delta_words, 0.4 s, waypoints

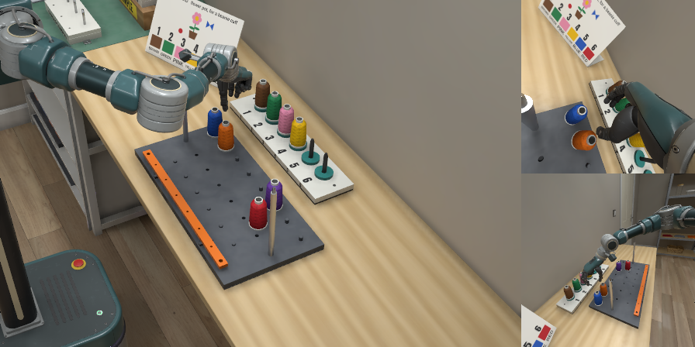R -55 1194 1636, -1 100 0, 33 1 94, 50, tips 14 14 125, 24 79 126, 7 79 125, -10 40 66, -21 39 59. Base. Camera 2140, 2 67 75, 100 -2 0

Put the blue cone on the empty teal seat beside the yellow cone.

R left 41 down 18 away 9 ccw 8 open 1t500500500i500500500r500500500l500500500 B500500500
